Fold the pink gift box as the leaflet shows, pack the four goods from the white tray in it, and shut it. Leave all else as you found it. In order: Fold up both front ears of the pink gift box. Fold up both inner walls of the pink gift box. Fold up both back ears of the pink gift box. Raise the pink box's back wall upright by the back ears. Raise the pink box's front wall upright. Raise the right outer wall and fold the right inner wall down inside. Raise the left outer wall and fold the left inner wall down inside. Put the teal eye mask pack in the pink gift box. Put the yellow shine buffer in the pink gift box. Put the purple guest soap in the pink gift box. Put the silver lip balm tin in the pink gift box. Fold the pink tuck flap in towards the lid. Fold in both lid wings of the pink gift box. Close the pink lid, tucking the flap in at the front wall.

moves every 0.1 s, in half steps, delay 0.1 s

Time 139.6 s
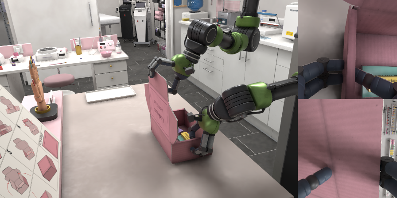C523 R494573454411537474464407490045t500469630i512531631m488530631e594555527 L524624427457590496475492596005t500510628i512488630m488489629e635556433

R510502506487500544500
R510502506486500546500
R510504506486500546500
R510504506486500546500i500499500
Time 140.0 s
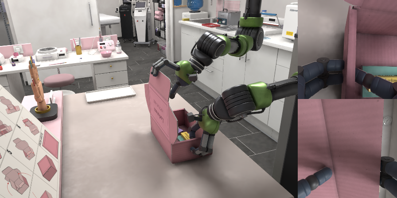C523 R495573455404508472492400498045t500469629i512531631m488531631e603556536 L524624427457590496475492596005t500510628i512489630m488489630e635556433

R511508506486500546500t500499501
R511510506486500548500i500499499m500499499
R512518508486500548500t500498501i500499499
R512530508486500546500
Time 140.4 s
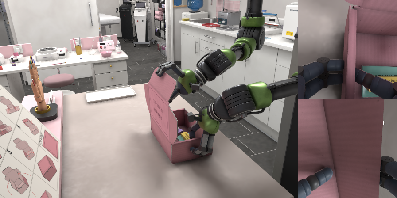C523 R497574456406479473521402506044t500471628i512531631m488531631e605556540 L524624427457590496475492596005t500510628i512489630m488489630e635556432

R511544506487500544500t500496502m500498499
R513554503489498535500i500498499
R515554503496498511500i500496499m500496499
R515546505504498483500t500497501m500495499
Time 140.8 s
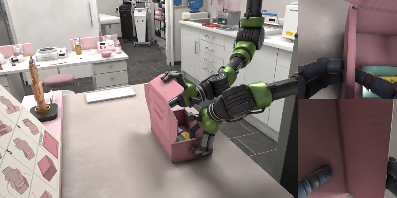C523 R500581456413459474539409512048t500468630i512533631m488533631e603556537 L524624427457590496475493596005t500510628i512488630m488489630e634556432

R514538507511500465500t500499500i500495499
R511534506513500458500t500501500m500494499
R507528505512500462500t500502499i500494499
R504522501510500469500
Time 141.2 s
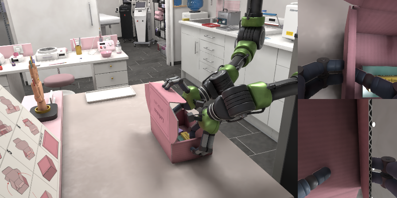C523 R501588457406481472519402506047t500468630i512532631m488532631e606556540 L524624427457590496475493596005t500510628i512488630m488489630e634556432

Rm500495498
hold
R500506502i500495498m500495498
hold
